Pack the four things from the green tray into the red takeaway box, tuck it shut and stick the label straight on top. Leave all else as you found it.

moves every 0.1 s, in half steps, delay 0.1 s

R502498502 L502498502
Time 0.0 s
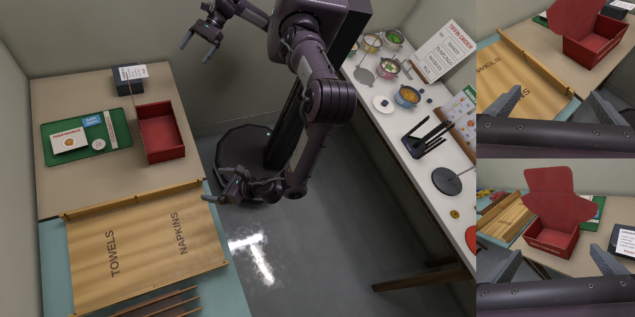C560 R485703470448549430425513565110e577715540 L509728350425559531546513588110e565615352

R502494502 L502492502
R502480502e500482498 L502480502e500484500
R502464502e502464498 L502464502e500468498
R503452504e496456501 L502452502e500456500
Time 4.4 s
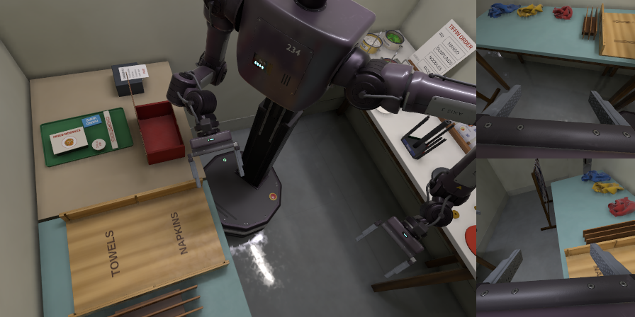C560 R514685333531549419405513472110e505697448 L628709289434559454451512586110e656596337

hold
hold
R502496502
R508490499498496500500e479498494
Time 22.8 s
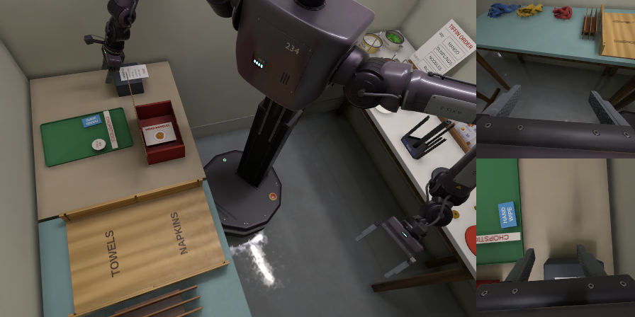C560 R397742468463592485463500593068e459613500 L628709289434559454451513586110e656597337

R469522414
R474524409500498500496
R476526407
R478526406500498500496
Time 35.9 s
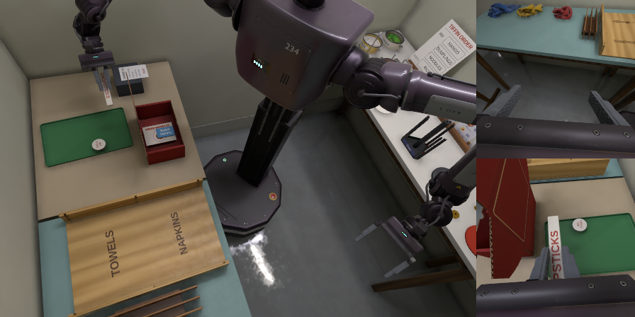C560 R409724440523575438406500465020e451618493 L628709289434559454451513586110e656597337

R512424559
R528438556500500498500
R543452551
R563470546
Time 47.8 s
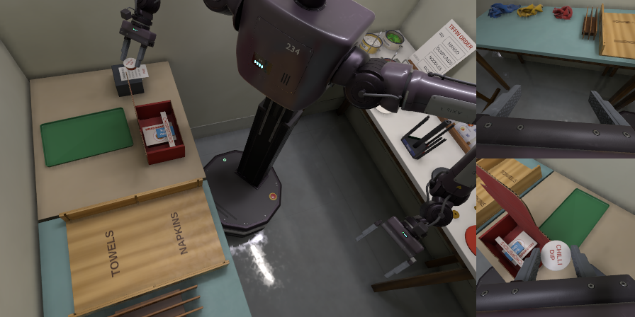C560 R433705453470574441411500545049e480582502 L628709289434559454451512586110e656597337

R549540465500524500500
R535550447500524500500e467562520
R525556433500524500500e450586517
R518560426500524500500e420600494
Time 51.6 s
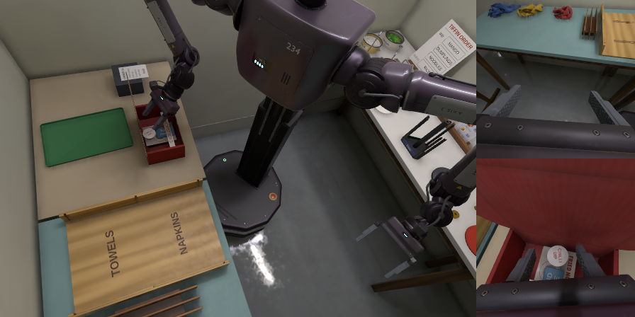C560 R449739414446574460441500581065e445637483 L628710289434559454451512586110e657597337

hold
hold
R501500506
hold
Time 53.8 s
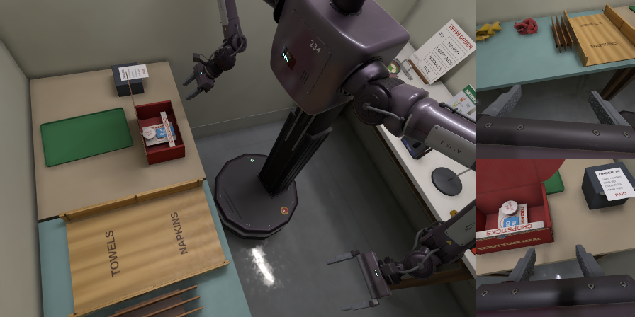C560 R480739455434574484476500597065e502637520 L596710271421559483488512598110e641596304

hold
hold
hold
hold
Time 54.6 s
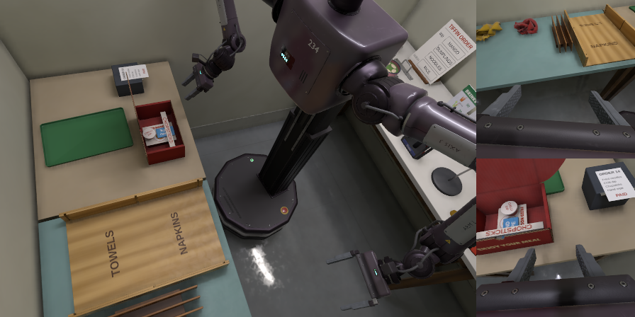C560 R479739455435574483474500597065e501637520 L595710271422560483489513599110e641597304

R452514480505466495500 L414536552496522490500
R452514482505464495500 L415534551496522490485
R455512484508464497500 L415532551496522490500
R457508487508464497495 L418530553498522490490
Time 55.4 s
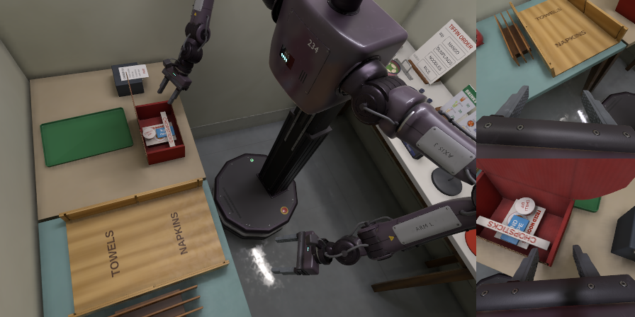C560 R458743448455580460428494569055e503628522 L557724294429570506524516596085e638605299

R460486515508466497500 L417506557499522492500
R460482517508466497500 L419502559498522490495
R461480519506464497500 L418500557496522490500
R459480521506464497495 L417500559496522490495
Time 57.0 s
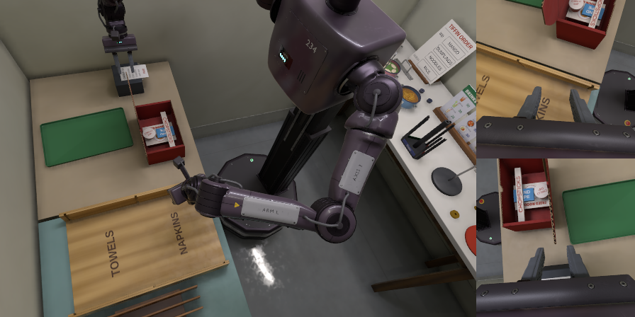C560 R424720457513590459405499468036e484628504 L481725345468587537583507555045e579661302

L428484563497520492500
L428480565497522492495
L432482565496522490500e378430582
L435484558497520492500e384416593
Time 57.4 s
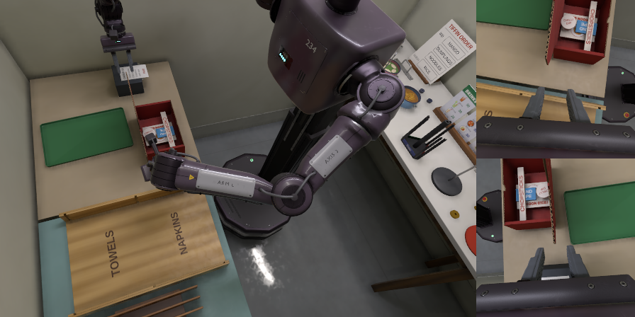C560 R424720457514590460406500467036e483627503 L464722360481590540592502539035e553655315

L458488530497512496500e429444571
L489494506
hold
hold
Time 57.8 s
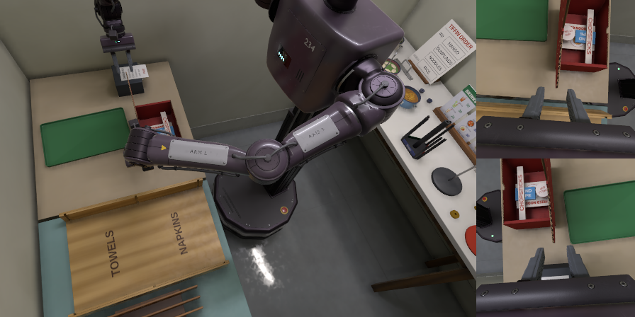C560 R424720457514590460406500467036e483627503 L456720366487591540595500532035e538643328

L506498499
hold
R504510497500500500495 L501508508500500500495
R510526488 L502526514e488500522
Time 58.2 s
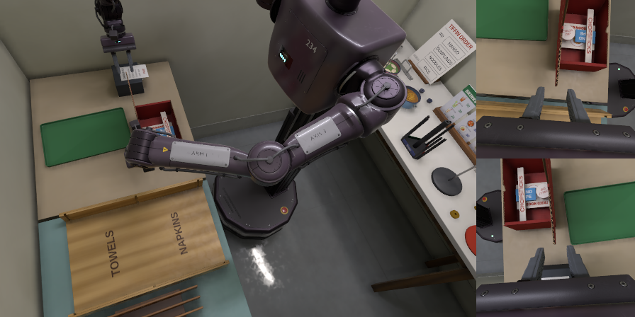C560 R424720457514590460406500467036e483627502 L456720366486591540595500533035e538643328

R512542478500500502487 L501542518500498500487e487504531
R514550473 L497550519
R512542478500500500465 L499544518500500502478
R508524488 L500524512
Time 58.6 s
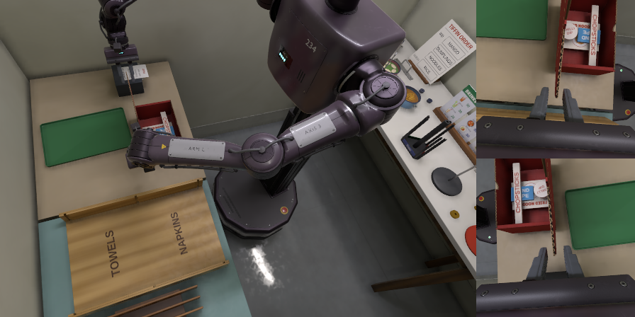C560 R426730452514591460406500467019e482631501 L455730370486591540594499533015e536645333

R505508495 L505508505
hold
hold
L504504501
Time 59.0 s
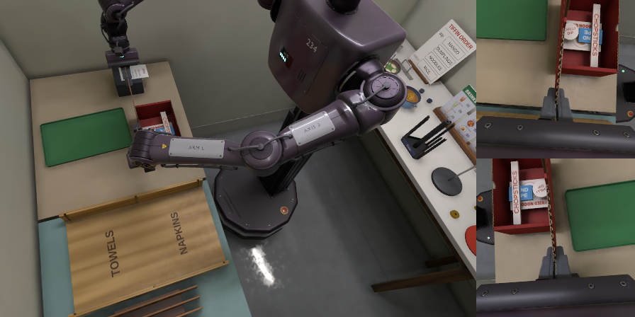C560 R426732452514591460406500467002e481632499 L454732371486590540594500533002e535646335

hold
hold
R514504500500516500500 L513504506500484500500
R523502502500532500500 L522504510500468500500
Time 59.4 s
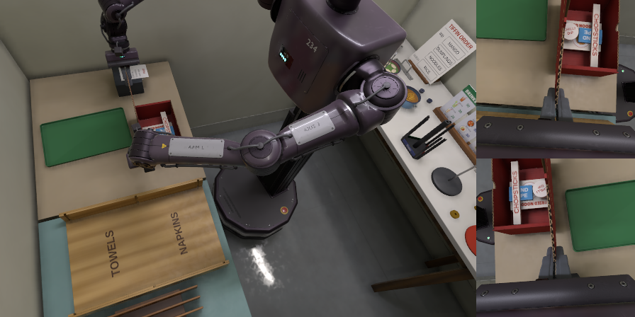C560 R427732452513591460405500469002e481632499 L454732371485591540594500534002e535646336

R529502501500538500500 L527504514500462500500
R528502499500538500500 L525504514500462500500
R526502498500538500500 L523504516502462500500
R526502496500538498500 L521504517502462498500
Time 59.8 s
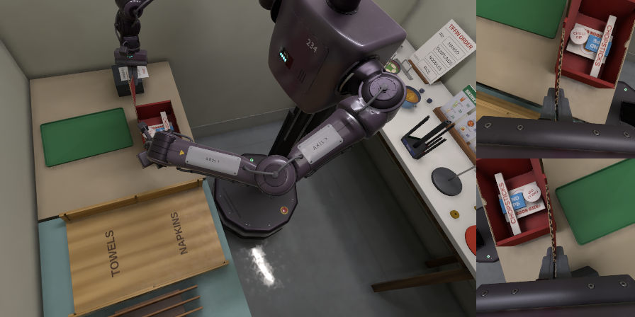C560 R431732453500591458400499497002e490631510 L459732373474591533580501560002e544653324

R525502494500538498500 L519504517502464498500
R525502494500536498500 L517504517502464498500
R525502492502536498500 L518504519502462498500
R527502489502538498500 L516504522502464498500
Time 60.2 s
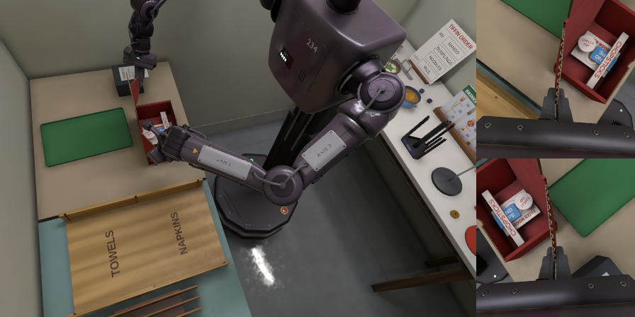C560 R436732452489590459403499525002e496629517 L462732377465590525560501580002e550658321

R527502489500538500500 L514504522502464498500
R524502488500536500500 L514504522500464498500
R522502486502536498500 L512504522502464498500
R522502486502536498500 L510504523502464498500
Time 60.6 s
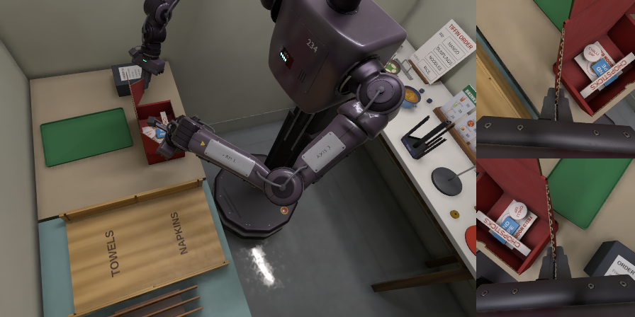C560 R441732450477590464415499552002e500627520 L465732381459590514534501594002e552663323

R520502484500536498500 L508504523502464498500
R519502482500538498500 L506504523502464498500
R519502482502538498500 L504502524502464498500e491522544
R517502481502536498500 L504504524502464498500
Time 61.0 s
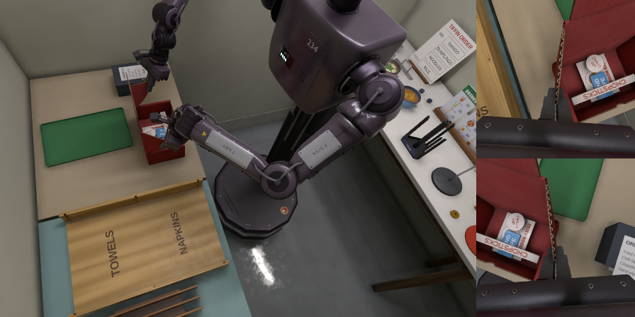C560 R445732447468590472433500575002e500627521 L466732386457590502506501600002e551667329

R515502481500536498500 L502504522502464498500
R515502479500536498500 L500504522500464500500
R513502480502536498500 L498502523502462498500
R511502480500534500500 L499504520500466500500
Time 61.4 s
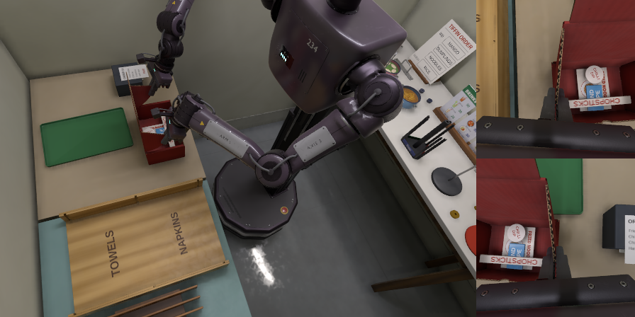C560 R447732443461590481457500590002e498629518 L465732391458590490477500597002e549671339

R512510490495520509500 L504510513498480511500
R514516498493504519500 L511516506493496519500
R517522503492498526500 L517520503490502526500
R517524503491498528500 L519522503491504528500
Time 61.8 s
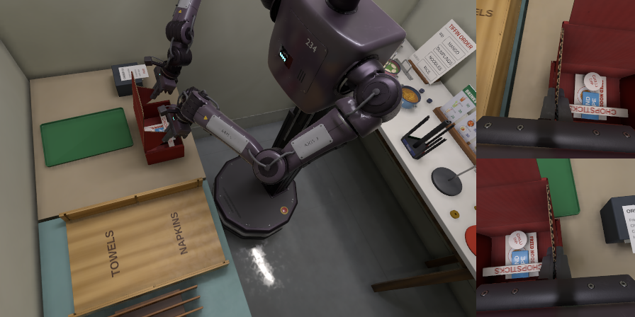C560 R449734441449584483468500595002e497632517 L466734394450584481465500594002e549672341

R515526504491498528500 L517524503489504530500
R513526504491498528500e489536482 L513526504489502530500
R513526504493496530500e483546472 L513526502489502530500
R513526504493496530500 L514526500489504530500
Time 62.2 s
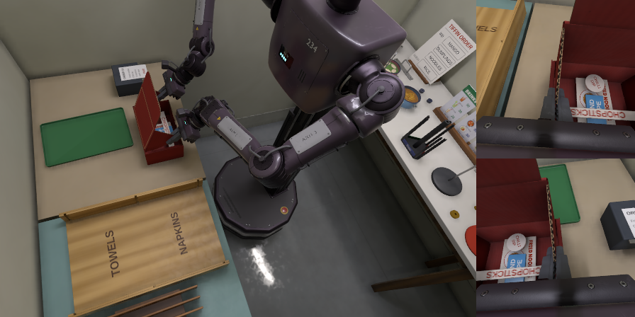C560 R452740442430567475467500594002e497637517 L469739394431568475467500594002e545664336

R511518504496498521500 L510518500492502522500
R508506501499500508500
L506500499500500500500
hold
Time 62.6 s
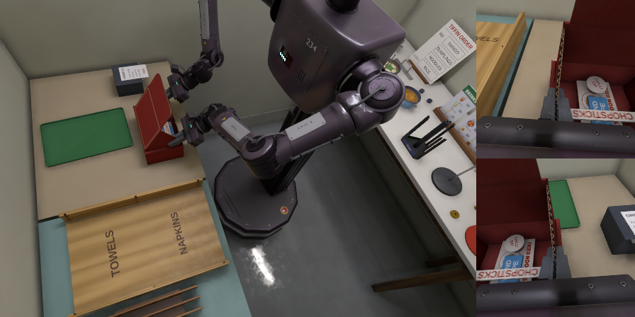C560 R453743443422557472466499594002e496646511 L470742394422557473468501595002e539659340

L504500499
hold
R504500497
R503498495
hold
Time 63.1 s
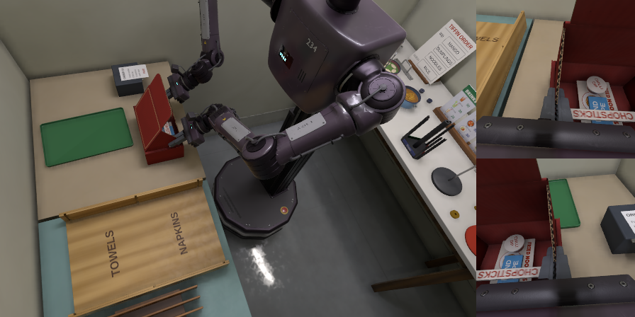C560 R453743443423557473466499594002e496646511 L470743394422557473468501595002e539659340

hold
L504500499500500500518
hold
R504498497
hold
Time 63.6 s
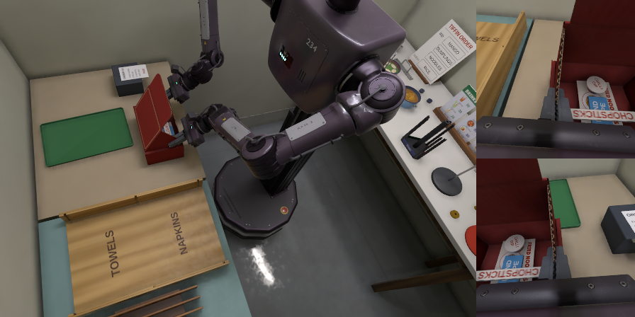C560 R453743443423557473466499594002e496646511 L470743394422557473468501595002e539659340

L502498500
L523482506
L558456518500500500504
L559442512500508500500
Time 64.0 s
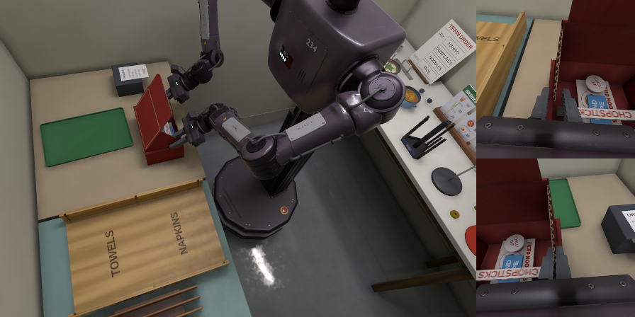C560 R453743442423557473466499594002e496646511 L472741395422557473469501595020e540659340

L529442493500520498504
L502444477497530496500
L491448471497536496505
L491448469497536496500
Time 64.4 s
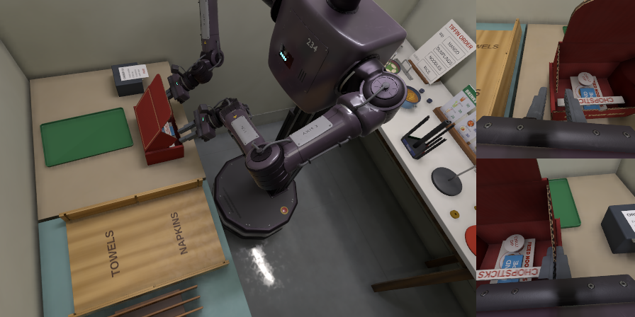C560 R453743442423558473466499594002e496646511 L479729395420558484482502598028e540650329

L491446469499536496505e506400450
L491446471499536494500
L491448471497536494504
L487452474497538496500e533436456
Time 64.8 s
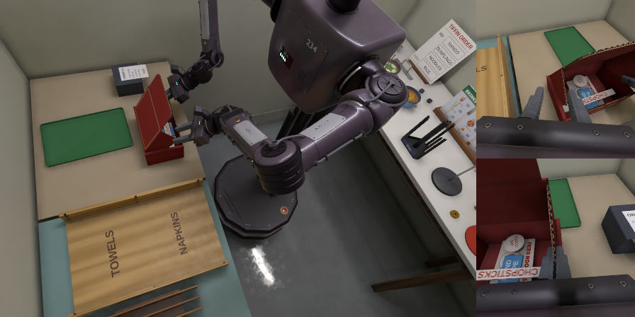C560 R453743442423557473466499594002e496646512 L477717388421561506510504599038e541627318

L480456479499538496505e548472447
L471462487499536496500e543494456
L462470492497536496504e526500475
L456478502499538496500
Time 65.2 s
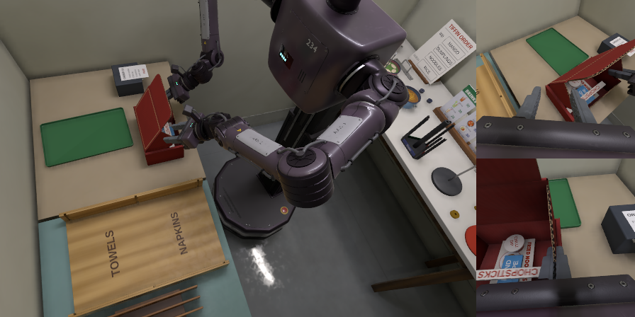C560 R453743442423558473466499594002e496646511 L472708384428564527538504592047e550619308

L451484509499538496505
L450486519499536496500
L458490526499536494505
L467494534497536496500
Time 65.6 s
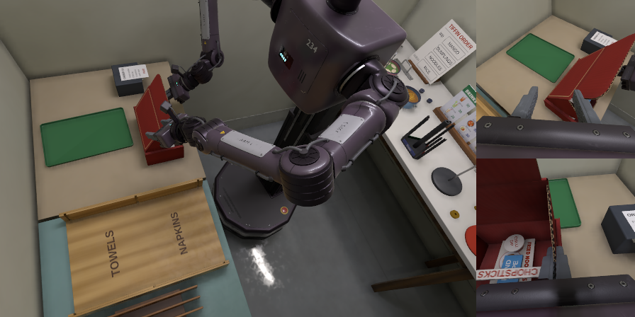C560 R453743442423557473466499594002e496646512 L460704386440566545563504578056e548616310

L473496543497536496504
L481498554499538496500
L486498561499538496505
L491500563497536496500
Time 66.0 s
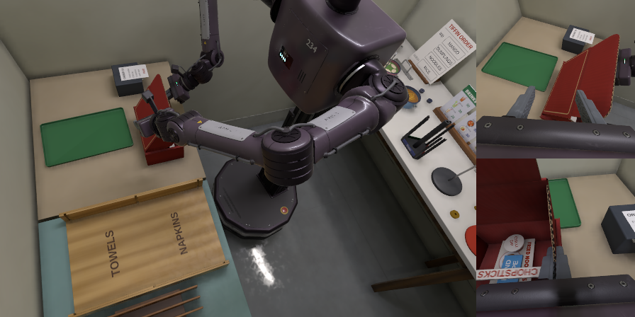C560 R453743442423557473466499594002e496646512 L453704395458569559583502556065e539617319

L491500563497536496500
L507504550499526496500
L529506529
L543514513
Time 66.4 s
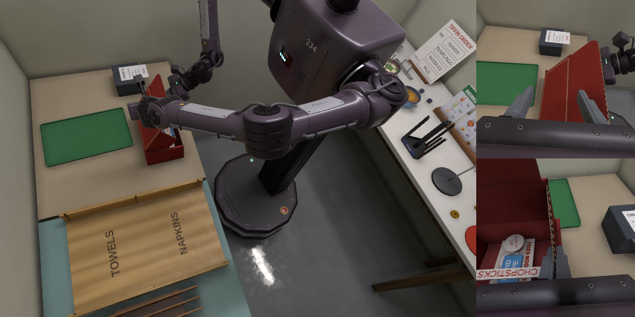C560 R453743442423557472466499594002e496646512 L452704409476571566594500534070e532618333

L540520509500500502500
L536532508
L530540509
L521544504
